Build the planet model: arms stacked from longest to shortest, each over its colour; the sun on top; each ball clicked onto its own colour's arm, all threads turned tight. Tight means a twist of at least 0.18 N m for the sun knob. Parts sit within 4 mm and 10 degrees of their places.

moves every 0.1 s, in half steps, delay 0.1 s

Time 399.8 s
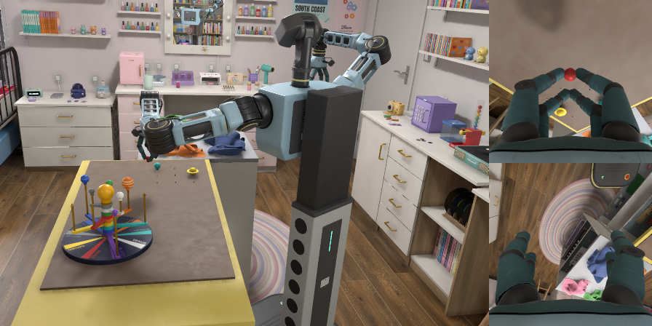C521 R584600772500600500424500435112t519434631i519566631m481566631r481434631e634551716 L411654654500600501413499549013t519514630i519485631m481493631r481505631e439606582

L451468363498460500500
L455468362498458500500
L457468363498456500500
L462468360498452500500
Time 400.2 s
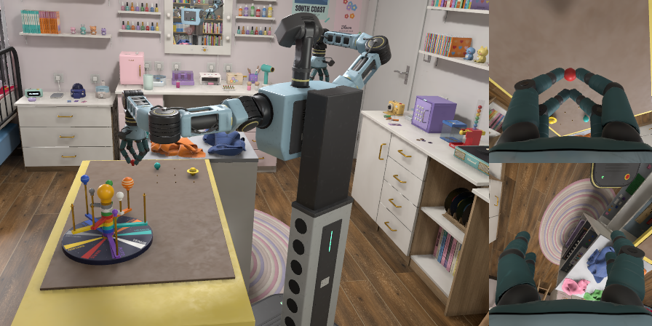C521 R584600772500600500424500435112t519434631i519566631m481566631r481434631e634551716 L403648629500600501404500527013t519514630i519485631m481493631r481505631e447590566

L464468359498450500500
L469468358498448500500
L472468359498446501500e557448465
L475470357498442501500e551462470
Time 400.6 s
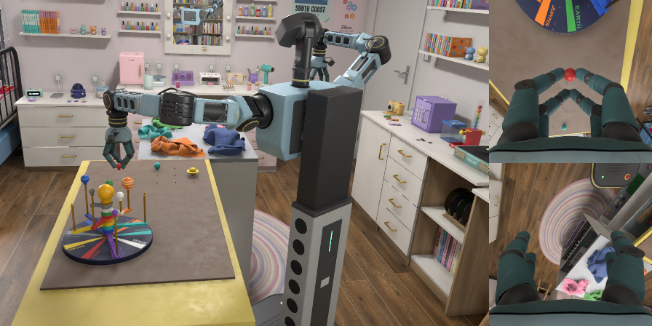C521 R584600772500600500424500435112t519434631i519566631m481566631r481434631e634551716 L396643603500600501400500496013t519514630i519485631m481493631r481505631e458577558

L479472356498438500500
L484476355498436500500
L488482354498432500500
L490492353498430500500
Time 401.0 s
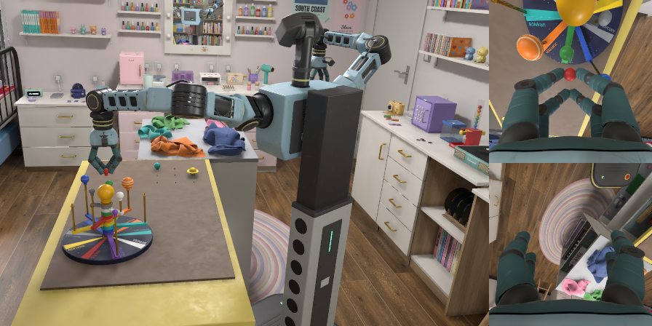C521 R584600772500600500424500435112t519434631i519566631m481566631r481434631e634551717 L392638577500600501409500459013t519514630i519485631m481493631r481505631e465572554

L495504358498428500500
L497518367498430500500
L500526388498440500500
L502528420496454499500
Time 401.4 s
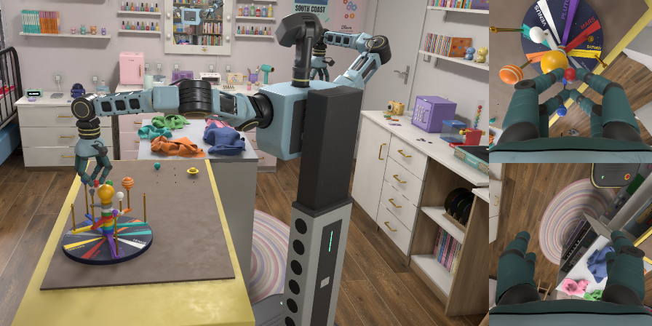C521 R584600772500600500424500435112t519434631i519566631m481566631r481434631e634551717 L391639552500600501434501425013t519514630i519485631m481493631r481505631e467572553

L502522453496472499500
L502514478498484500500
hold
L500502500
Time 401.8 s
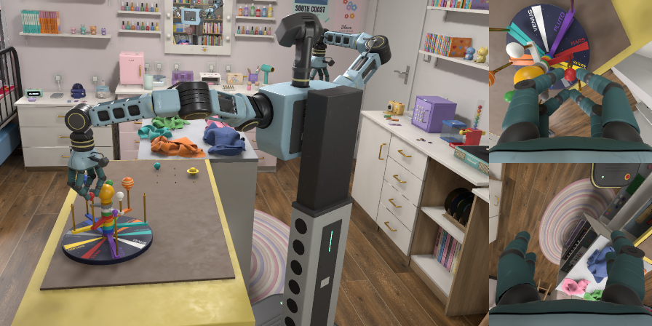C521 R584600772500600500424500435112t519434631i519566631m481566631r481434631e634551717 L391642543500600501448501414013t519514630i519485631m481493631r481505631e466573553

hold
hold
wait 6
L503498505
hold
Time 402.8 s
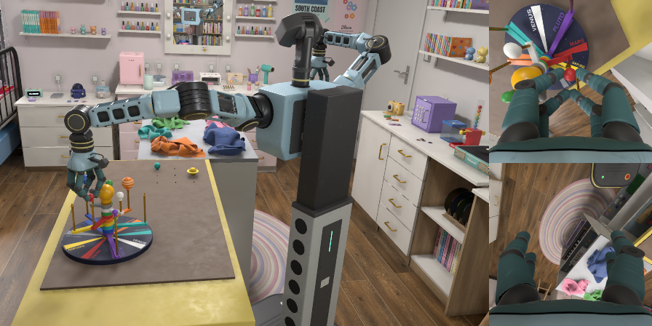C521 R584600772500600500424500435112t519434631i519566631m481566631r481434631e634551717 L391642543500600500449501414013t519514630i519485631m481493631r481505631e466573553

hold
hold
L500506506498500501500
L502514509
L502516509
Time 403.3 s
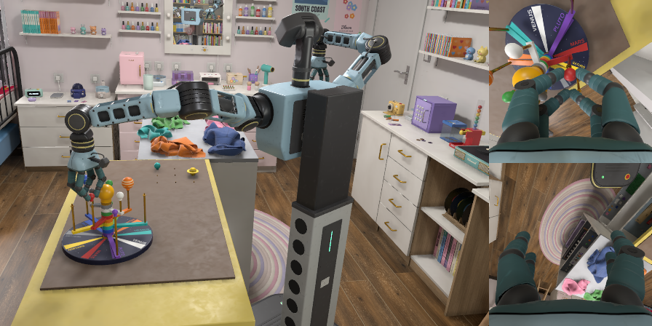C521 R584600772500600500424500435112t519434631i519566631m481566631r481434631e634551717 L391643543500600500449500414013t519514630i519485631m481493631r481505631e466572553

L502516507
L501514504t500494498i500512495
L501512504
hold
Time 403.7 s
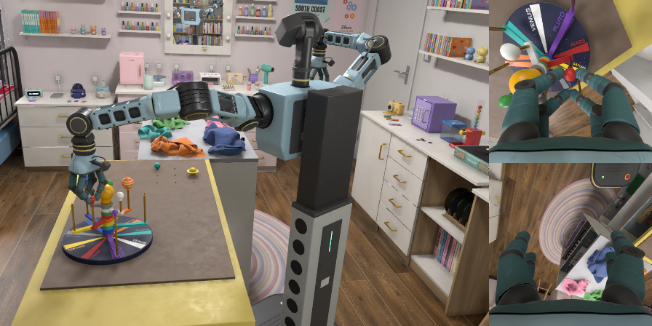C521 R584600772500600500424500435112t519434631i519566631m481566631r481434631e634551717 L392645544500600500449499414013t519514630i519485631m481493631r481505631e466573553

hold
hold
L501504502t500490496i500516493m500515492r500484491
L501508502t500480491i500530483m500529481r500471480
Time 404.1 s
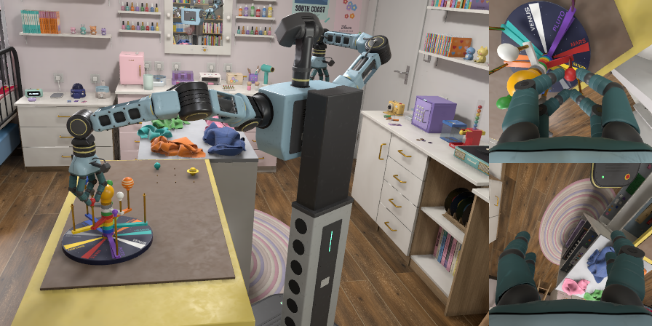C521 R584600772500600500424500435112t519434631i519566631m481566631r481434631e634551717 L392646544500600500449499414012t519514630i519485630m481493631r481504631e466573553

L501514504t500470482i500543468m500541465r500460463
L501518504t500469480i500544464m500542461r500459460
L501522504r500459460e493520496
L499528504t499471482m500541462
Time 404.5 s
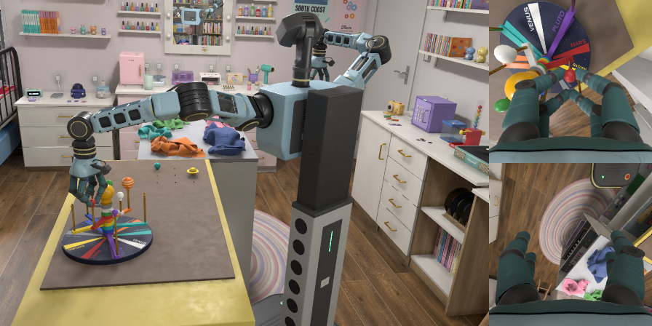C521 R584600772500600500424500435112t519434631i519566631m481566631r481434631e634551717 L392648543500600499449499414009t519512629i519487629m481495630r481504630e466574553

L499528504i500543466
L499528504t500470481i500542467
hold
hold
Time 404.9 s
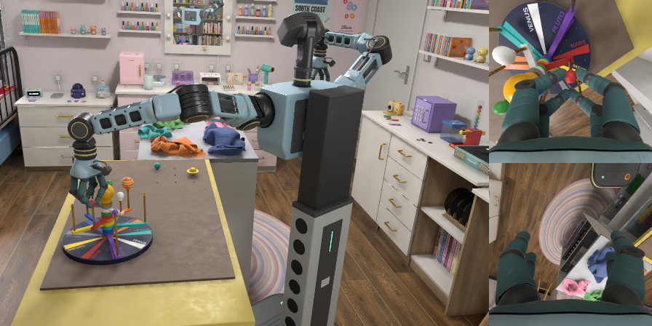C521 R585600773500600500424500435112t519434631i519566631m481566631r481434631e634551717 L392648543500600499449499414009t519513629i519488629m481495630r481503630e465575553

L497518505
L499506506
L499500504
L499494504
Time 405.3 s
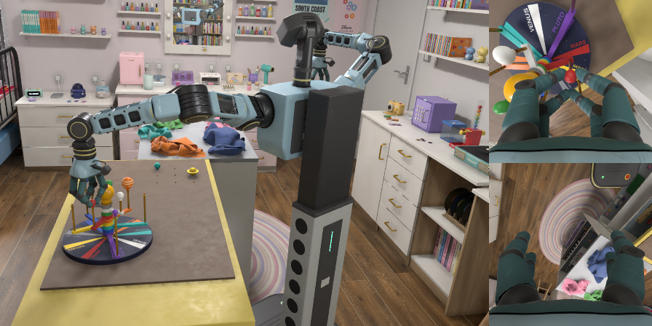C521 R584600772500600500424500435112t519434631i519566631m481566631r481434631e634551717 L392648543500600499449499414009t519512629i519487629m481495630r481503630e465575553

L499494504
L501494504
hold
hold
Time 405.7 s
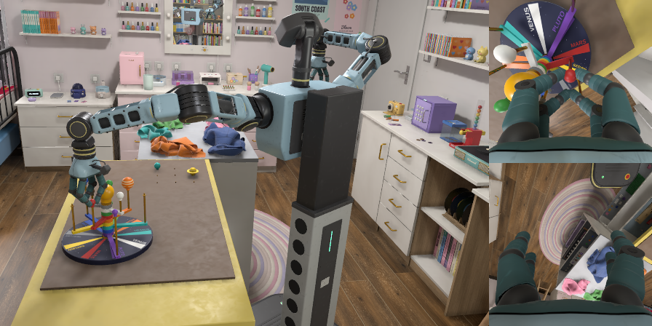C521 R584600772500600500424500435112t519434631i519566631m481566631r481434631e634551717 L392647543500600500449500414009t519512629i519487630m481495630r481503630e466574552

L501498504
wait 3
Lt499474485i500539472m500537469r500463468
Lt500488495i500518491m500518490r500482489
Lt500501500i500499500m500499500r500501500
Lt500503500i500497500m500496500r500504500
Lt500504500i500496500m500494500r500506500
Lt500507500i500494500m500488500r500515500
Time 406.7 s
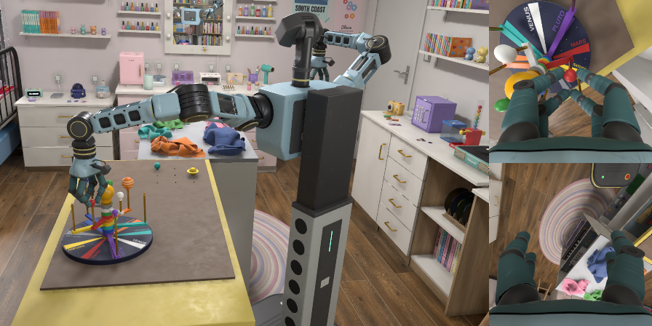C521 R584600772500600500424500435112t519434631i519566631m481566631r481434631e634551717 L392647544500600500449499414017t519516630i519483630m481491630r481507631e466574552

Lt500508501i500493501m500489500
Lt500503501i500498501
Lt500499501m500496500
hold
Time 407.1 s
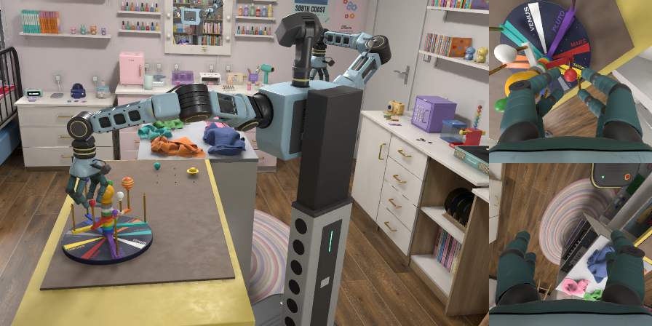C521 R584600772500600500424500435112t519434631i519566631m481566631r481434631e634551717 L392647544500600500449499414025t519521631i519479631m481480631r481521631e466574552

hold
Lr500499500
Lr500499500
L501490504
L501474504
L501456504
L501444502
